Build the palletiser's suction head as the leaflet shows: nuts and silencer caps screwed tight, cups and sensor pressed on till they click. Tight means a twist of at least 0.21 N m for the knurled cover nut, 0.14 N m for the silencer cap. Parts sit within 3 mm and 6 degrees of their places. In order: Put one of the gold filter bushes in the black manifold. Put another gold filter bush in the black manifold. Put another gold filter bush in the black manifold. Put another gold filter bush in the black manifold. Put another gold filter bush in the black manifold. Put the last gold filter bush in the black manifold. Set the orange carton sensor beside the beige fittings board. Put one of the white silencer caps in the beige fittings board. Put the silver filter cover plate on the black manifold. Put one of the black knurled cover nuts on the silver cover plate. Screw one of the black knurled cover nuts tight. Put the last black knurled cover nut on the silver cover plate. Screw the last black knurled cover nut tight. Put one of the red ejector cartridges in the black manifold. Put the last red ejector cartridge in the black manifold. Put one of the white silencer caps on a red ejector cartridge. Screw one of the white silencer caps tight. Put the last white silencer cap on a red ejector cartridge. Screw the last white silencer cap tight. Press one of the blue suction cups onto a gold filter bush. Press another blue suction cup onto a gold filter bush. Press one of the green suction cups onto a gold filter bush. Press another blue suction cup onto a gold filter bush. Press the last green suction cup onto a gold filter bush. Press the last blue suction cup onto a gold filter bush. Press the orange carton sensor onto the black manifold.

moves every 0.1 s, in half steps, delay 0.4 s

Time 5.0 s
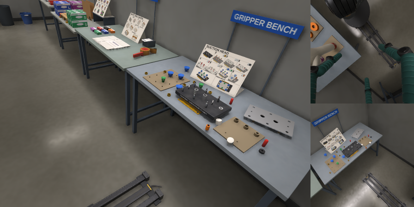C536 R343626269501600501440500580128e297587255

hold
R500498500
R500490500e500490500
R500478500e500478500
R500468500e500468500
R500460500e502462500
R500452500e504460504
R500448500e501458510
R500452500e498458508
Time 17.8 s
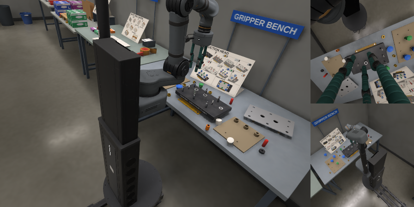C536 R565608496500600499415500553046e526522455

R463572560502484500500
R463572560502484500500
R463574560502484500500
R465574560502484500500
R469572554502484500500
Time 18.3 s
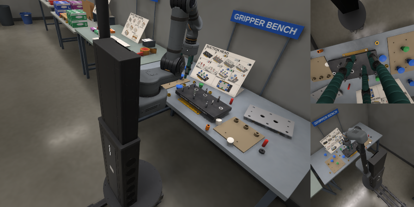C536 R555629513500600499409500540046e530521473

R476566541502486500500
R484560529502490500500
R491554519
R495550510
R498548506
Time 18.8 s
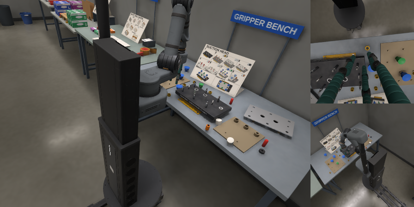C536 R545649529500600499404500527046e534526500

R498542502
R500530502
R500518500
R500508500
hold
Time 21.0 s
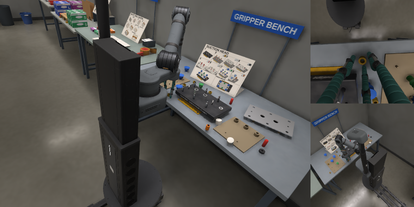C536 R539680533500600500403500523046e539547530

Re496504454
Re496504454
R500498500500500500493
R500496500500500500504
R502482500
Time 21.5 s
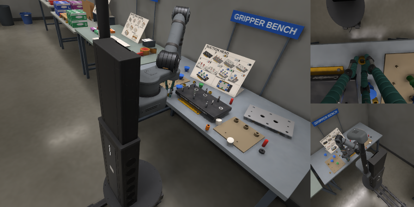C536 R539680533500600500403500523024e539548530

R502466502
R502450500e491458450
R504440498e491450436
R510438491e498454426
R517440489500500500500e506462424
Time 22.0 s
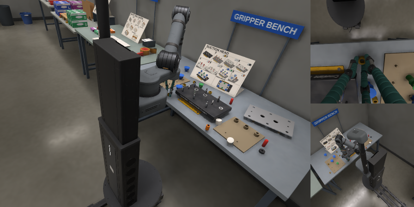C536 R540678533500600500403500523024e539546528

R533444482e516466421
R549448473
R564458463
R578468456
R586478451
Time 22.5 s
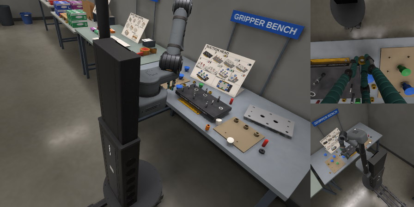C536 R542662531501600500403501523024e537534511

R586482451
R584484451
R578486454
R562494465
R543504476
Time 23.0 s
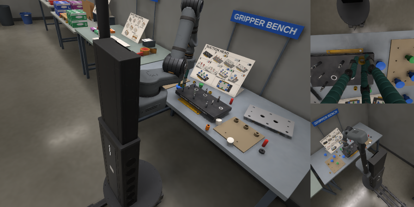C536 R560651521500600500403500523024e546528492

R521512489
R506516498
hold
R500502500
hold
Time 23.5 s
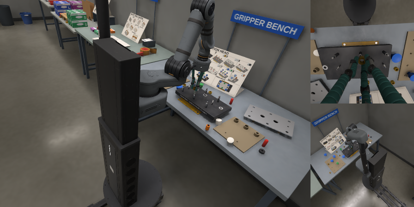C536 R578649510500600500403500523024e555529483

hold
R500500500
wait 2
R500508498
R500518498
R500520498
R498516500
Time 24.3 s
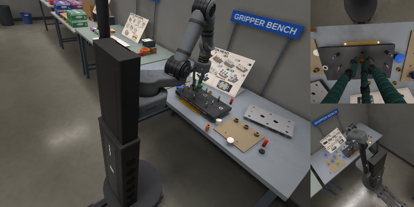C536 R579651509500600500403500523024e557530484

R498514500
R498512500
R500506500
hold
hold
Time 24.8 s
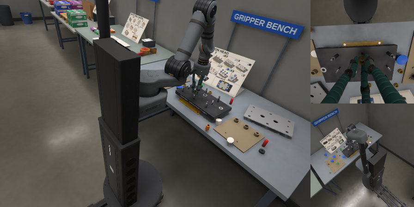C536 R579655509500600500403500523024e559531486

R500512500
R500524500
R500530500
R500532500
R500530500
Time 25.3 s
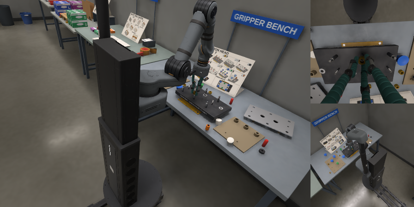C536 R579657509500600500403500523024e560532487

R500526500
R500520500
R500512500500500500515
R500506498
hold
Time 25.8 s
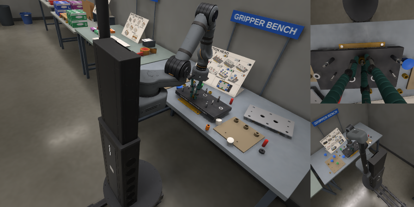C536 R579665509500600500403500523024e564537492

hold
hold
R502502502
R502498502
R502484502
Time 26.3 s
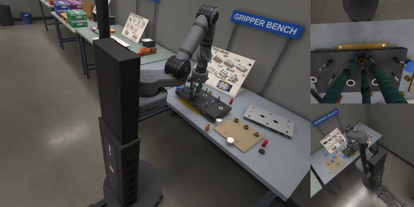C536 R579668509500600500403500523034e566539494

R500466502
R494448506
R489440515500500500507
R476444529500504500500
R462456544500508500500
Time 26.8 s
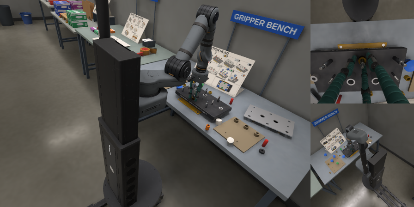C536 R579666509500600500403500523039e565538493

R449476563500510500500
R438494575498512502500
R434504580498514502500
R434508580500514500500
R432510580502514500500
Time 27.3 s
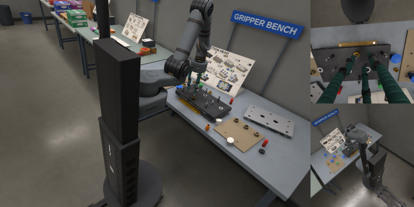C536 R574652515501600500403501526046e554530488

R434510580502514500500
R434510580500514502500
R434510580500512502500
R436510580502512500500
R434510580502512500500
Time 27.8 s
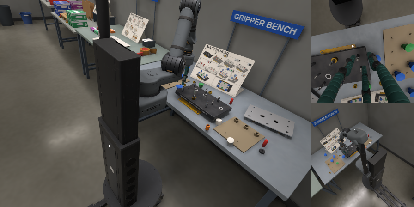C536 R557652537501600500407501538046e543532504

R434510580502514500500
R436510580502514500500
R436510578502512500500
R434510578502512500500
R434510580502512500500
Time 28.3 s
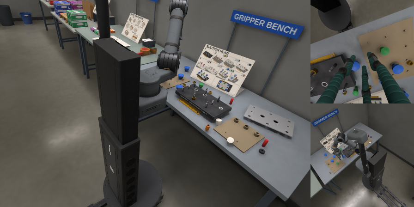C536 R539655559500600499413501549046e532538521

R434510582502512500500
R436510580502514500500
R436510580502514500500
R434510580502512500500
R436512580502512500500
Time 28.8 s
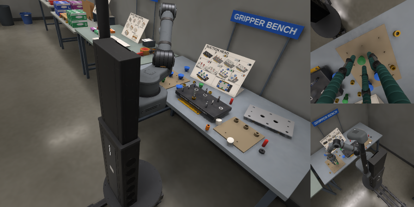C536 R520658581500600499420501560046e519547536

R440514575504512500500
R449518565504510500500
R466528544504506500500
R481536525502504500500
R495530512
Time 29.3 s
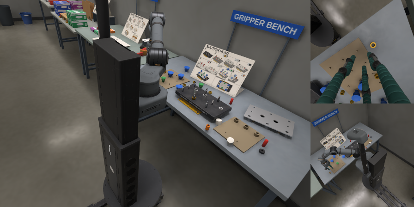C536 R503660603500600498429501570046e505563550

R498520506
R500510504
hold
hold
hold
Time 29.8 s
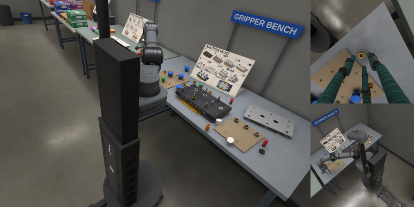C536 R494668613500600499433501574046e498578557

hold
R502516496
R502532492
R502540492
R500538496
R500530496
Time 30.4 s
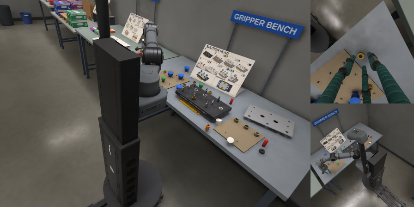C536 R494669613500600500433500574046e498579557

R500518500
R502508500
hold
R500500500
R500500500500500500473
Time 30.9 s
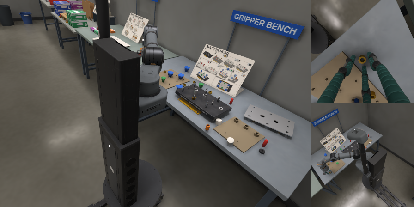C536 R494679611500600499433501574046e498583558

hold
R500500500
hold
hold
hold
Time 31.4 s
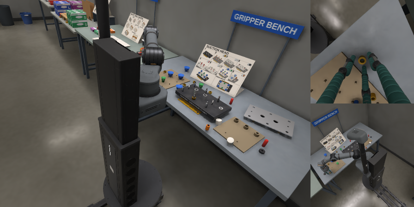C536 R495680611500600500433500574044e499583558

hold
hold
R500498500500500500493
R502482498500500500504
R506464494
R523456475
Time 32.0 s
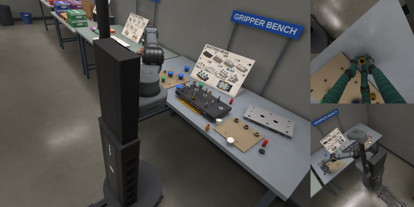C536 R495680611500600500433500574024e499583558

R539458452
R555464435
R564470424
R566474420
R566476420
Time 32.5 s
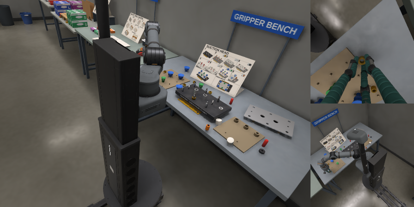C536 R498672608501600500433500574024e501575556

R566476420
R566476420
R568476420498500500500
R568476420
R568476420
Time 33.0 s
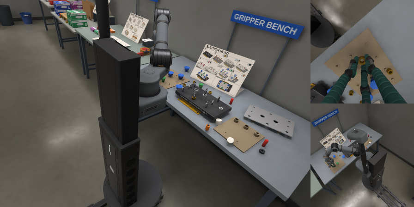C536 R515664587500600501433499574024e514554543

R566476422
R566476422
R568476422
R568476422
R568476422
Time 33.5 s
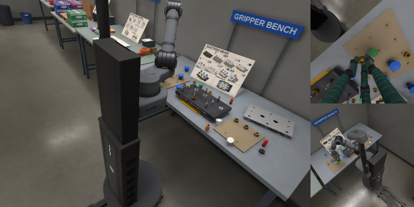C536 R534658565500600501433499574024e527541528

R566476422
R562478427
R551488441
R538500456
R521510477
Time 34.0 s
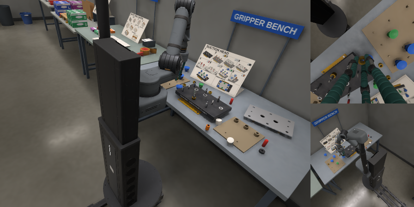C536 R552651543500600501433499574024e539533510

R508514494
R500510500
hold
R500500500
hold
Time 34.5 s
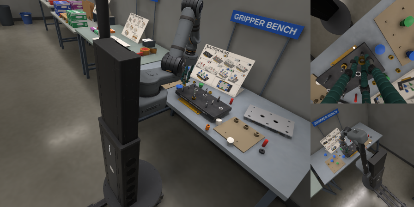C536 R563650531500600500433500574024e546530499

hold
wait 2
R500510500
R500518498
R500520498
R500516500
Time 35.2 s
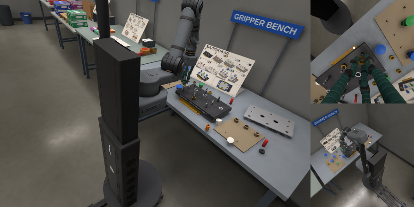C536 R563651531500600500433500574024e546531500

R500514500
R500512500
hold
hold
hold
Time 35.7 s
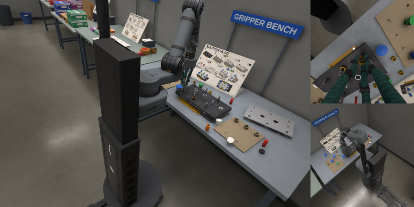C536 R563655531500600500433500574024e548532503

R498512500
R500524500
R500530502
R500532500
R500530498
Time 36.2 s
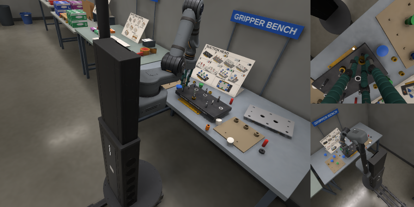C536 R563657531500600500433500574024e548533504

R500526498
R500520498
R500514500500500500515
hold
hold
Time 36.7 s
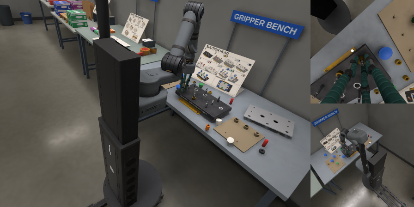C536 R563665531500600500433500574024e551538509

hold
hold
hold
R500500500500502500513
R498488506
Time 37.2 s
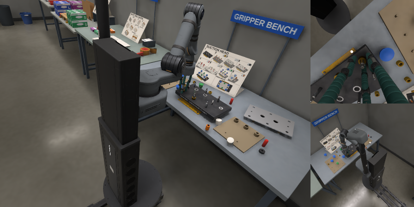C536 R562668531500600500433500574039e552540511

R495474518502504500500
R484476547504512500500
R476488573504522502500
R471494590504526502500
R469494598504528502500
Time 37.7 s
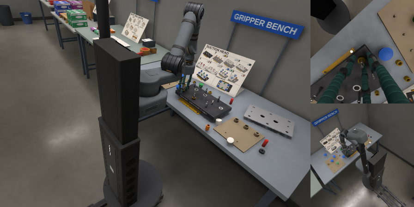C536 R562666532500600500434500575047e552539511

R469492598506528502500
R469494596508528502500
R469494596508526500500
R471492596506526500500
R469492598506528502500
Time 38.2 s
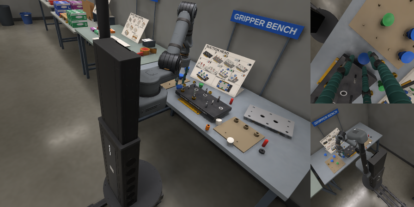C536 R555662554499600504452496588052e545540519

R469494598508528502500
R469494598508526502500
R469492598508526500500
R469492598508526500500
R469494596508528502500
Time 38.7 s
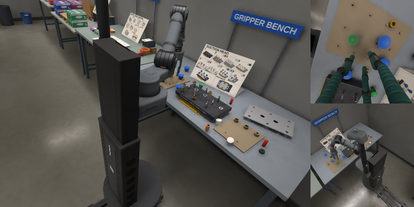C536 R547660581500600509477491597052e536546531

R473496596508528502500
R475500591508526500500
R480512575506520500500
R487526555504512500500
R496536534504506500500
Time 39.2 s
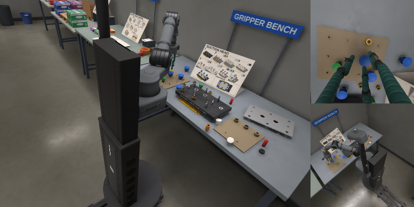C536 R538658607502599514503486599052e528558544

R499538522
R501530514
R500520508
R502510504
hold
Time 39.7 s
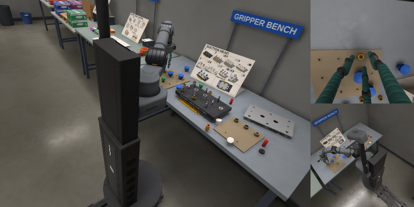C536 R534664623503599517517483597052e522576554

hold
hold
hold
R504510494500500500496
R507522490498500500500
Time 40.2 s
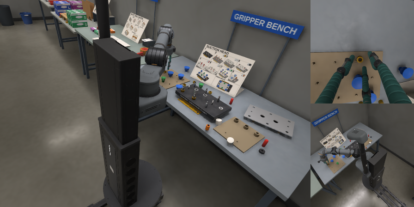C536 R535668624503598517517482597052e522581555

R508532492
R504534496498500500500
R502528500
R500520502
R500512498
R500504494
